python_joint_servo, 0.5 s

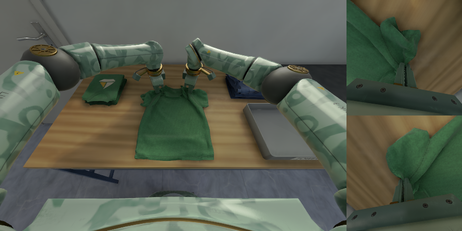R joints 90 12 -87 59 -135 99 127, 627 -93 41, 11 -3 -99, -93 34 -12, 3. L joints 99 9 -108 58 118 -85 4, 626 86 39, 11 3 -99, 93 34 12, 3. Torso joints 287. Base. Head 0 55. Camera 159 0 471, 57 0 -82, 0 -100 0
right.servo_j([1.563, 0.206, -1.520, 1.027, -2.361, 1.734, 2.220])
right.gripper.move(0.003)
left.servo_j([1.733, 0.165, -1.882, 1.012, 2.059, -1.490, 0.064])
left.gripper.move(0.003)
torso.move(0.287)
base.move(0.000, 0.000, 0.000)
head.move(-0.001, 0.961)

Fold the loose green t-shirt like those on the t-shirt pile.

right.servo_j([1.555, 0.269, -1.520, 1.051, -2.344, 1.699, 2.132])
right.gripper.move(0.002)
left.servo_j([1.716, 0.222, -1.860, 1.021, 2.037, -1.484, -0.053])
left.gripper.move(0.002)
